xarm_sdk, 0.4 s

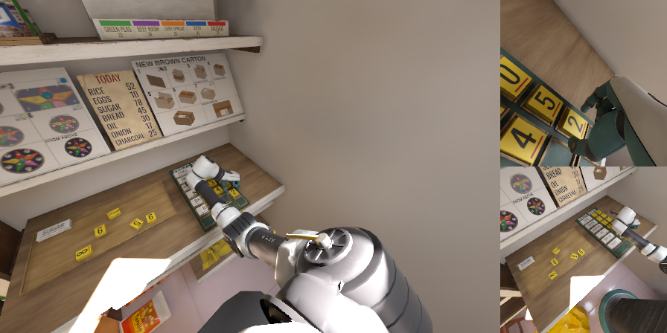R 504 -396 42, -17 1 -98, -12 -99 2, 27, tips 14 17 124, 15 73 126, 7 45 63, -10 43 56, -22 42 51. Base. Head -45 40. Camera 53 -64 660, 54 -54 -65, -71 -71 0
arm.set_servo_cartesian([504.4, -396.3, 42.1, 179.1, 9.9, -7.0])
arm.set_gripper_position(238)
arm.move_thumb(14.5, 17.0, 124.1)
arm.move_index(14.7, 73.2, 125.5)
arm.move_middle(6.8, 44.6, 63.2)
arm.move_ring(-9.9, 42.9, 55.9)
arm.move_little(-21.7, 41.6, 50.9)
base.move(0.0, 0.0, 0.0)
head.move(-45.0, 40.1)

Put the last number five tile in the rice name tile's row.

arm.set_servo_cartesian([513.8, -414.8, 59.9, 178.9, 0.8, -11.3])
arm.set_gripper_position(208)
arm.move_thumb(14.5, 19.5, 124.1)
arm.move_index(14.5, 73.0, 125.6)
arm.move_middle(5.8, 43.2, 73.1)
arm.move_ring(-9.8, 40.9, 61.5)
arm.move_little(-20.9, 39.5, 55.8)
base.move(0.2, -0.1, 0.0)
